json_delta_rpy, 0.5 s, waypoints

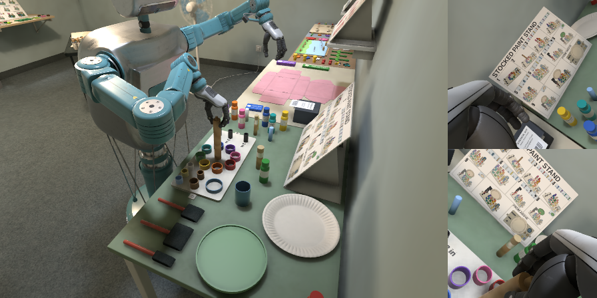R 393 -36 944, 0 0 -100, 100 7 0, 20, tips 16 29 124, 21 64 125, 4 65 125. L 448 385 1072, 0 0 -100, -96 29 0, 43, tips 15 -18 124, 21 -76 126, 4 -77 125. Base. Camera 777 -722 1419, -37 70 -61, 89 45 -1

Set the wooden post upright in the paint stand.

{"right": {"position": {"x": -1.2, "y": -2.6, "z": -1.5}, "rotation": {"roll": -0.1, "pitch": 0.6, "yaw": 38.5}, "grip": 0.34, "thumb": {"thumb_x": -0.5, "thumb_y": -7.1, "thumb_z": 0.3}, "index": {"index_x": 0.2, "index_y": 8.4, "index_z": 0.3}, "middle": {"middle_x": 0.0, "middle_y": 6.7, "middle_z": 0.0}}, "left": {"position": {"x": 0.3, "y": -0.6, "z": 0.4}, "thumb": {"thumb_x": 0.0, "thumb_y": 0.1, "thumb_z": 0.1}, "index": {"index_x": 0.0, "index_y": -0.3, "index_z": 0.2}, "middle": {"middle_x": 0.0, "middle_y": -0.1, "middle_z": 0.0}}}
